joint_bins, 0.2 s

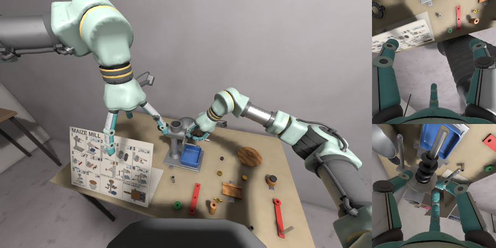R joints 76 28 -73 92 -121 84 55, 571 -27 1009, 16 47 -87, -95 32 0, 43, tips 0 -56 148, 12 7 147, -15 14 147. L joints 124 37 -97 114 -97 112 -50, 398 148 1199, 0 0 -100, 0 -100 0, 142, tips 0 82 147, 71 -41 147, -71 -41 147. Torso joints 422. Base. Camera 112 2 1467, 76 1 -65, 1 -100 0

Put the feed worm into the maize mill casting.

128 132 129 131 129 129 127 70 128 128 128 128 128 128 129 126 128 128 128 128 128 128 128 128 255 128 128 128 128 128 128 128 128 128 128 128 128 128
